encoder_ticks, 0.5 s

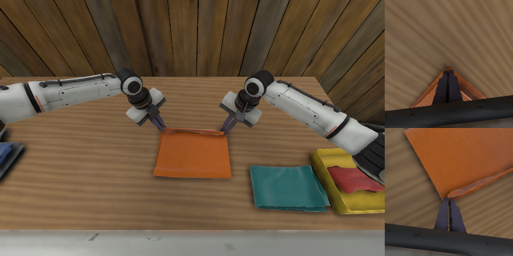R joints 53 30 -63 82 63 -79 79, 527 -131 799, 8 20 -98, 57 79 21, 4. L joints 75 31 -96 79 83 -61 -82, 540 127 800, 10 -20 -97, 74 -64 21, 3. Torso joints 392. Base. Head 0 55. Camera 143 0 1351, 58 0 -81, 0 -100 0
2654,2388,1326,2978,2767,1146,2948,4,2896,2404,950,2948,2987,1355,1110,3,392,0,0,2048,2049,2669

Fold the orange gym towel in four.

2727,2262,1331,2689,2871,1035,2806,3,2885,2314,985,2743,3118,1238,958,2,392,0,0,2048,2049,2669
